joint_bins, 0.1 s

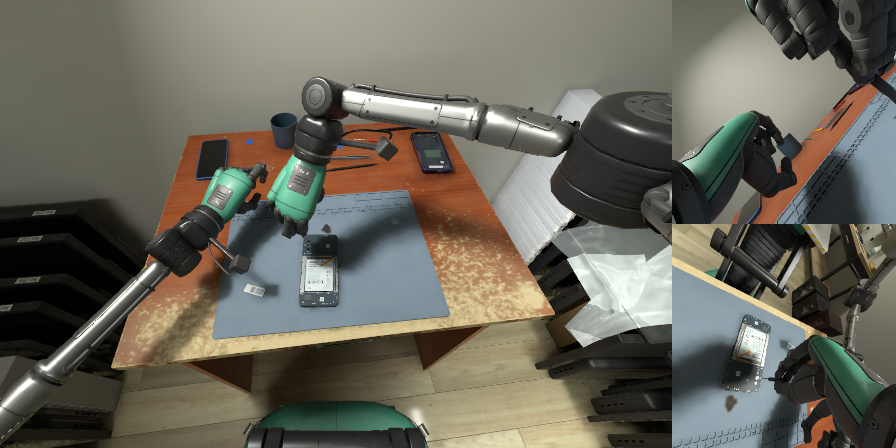R joints 92 14 -94 75 116 -78 -107, 457 63 844, 19 14 -97, -93 36 -13, 1, tips 13 35 124, 21 50 123, 4 52 123, -9 33 67, -19 34 62. L joints 9 39 -22 106 -18 -4 46, 574 161 824, 74 -24 -63, -53 37 -76, 11, tips 17 -29 106, 18 -65 108, 7 -44 74, -10 -40 66, -21 -39 60. Torso joints 217. Base. Head 0 44. Camera 148 0 1257, 60 0 -80, 0 -100 0

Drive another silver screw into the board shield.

128 128 128 128 128 128 128 0 128 128 128 128 128 128 128 128 128 128 128 128 128 128 128 128 128 128 128 128 128 128 30 128 128 128 128 128 128 128 128 128 128 128 128 128 128 128 128 128 128 128 128 128
